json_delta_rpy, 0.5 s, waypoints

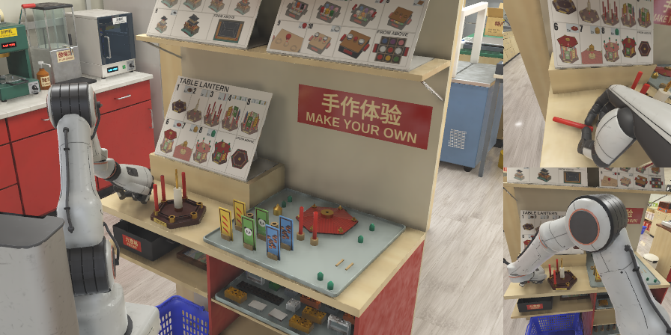R 710 194 13, 40 28 -87, 57 -82 0, 0, tips 25 52 154, 26 78 157, 9 63 96, -14 59 85, -30 57 77. Base. Camera -814 -572 831, 90 21 -39, 22 -97 0

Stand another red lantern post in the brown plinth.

{"arm": {"position": {"x": -0.4, "y": -0.3, "z": 15.5}, "thumb": {"thumb_x": 1.0, "thumb_y": 4.0, "thumb_z": -1.0}, "index": {"index_x": 1.0, "index_y": -4.0, "index_z": -1.0}, "middle": {"middle_x": 0.0, "middle_y": 1.0, "middle_z": -4.2}, "ring": {"ring_x": 0.0, "ring_y": 1.2, "ring_z": -3.2}, "little": {"little_x": -0.2, "little_y": 1.0, "little_z": -3.2}}, "base": {"forward": -0.1, "left": -0.1, "turn_left": 0.0}}
